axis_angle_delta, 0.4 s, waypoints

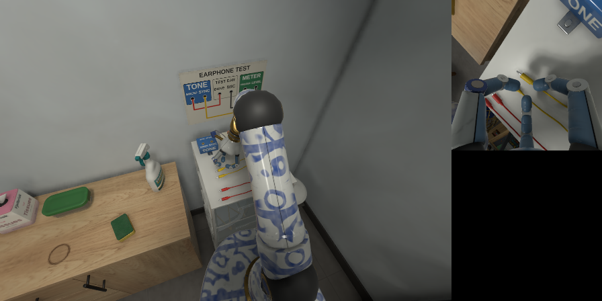R 519 73 34, -13 35 -93, 35 -86 -37, 24, tips 0 -20 133, 18 10 133, -17 10 132. Base. Head -9 48. Camera 18 139 693, 66 -10 -74, -16 -99 0

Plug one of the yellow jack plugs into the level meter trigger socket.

position: 0.0 0.0 -3.0; rotation: 0.24 -0.04 -0.97 0.7; thumb: 0.0 0.0 0.0; index: 0.0 0.0 0.0; middle: 0.0 0.0 0.0
base: 0.0 0.0 0.0
head: -0.2 0.0
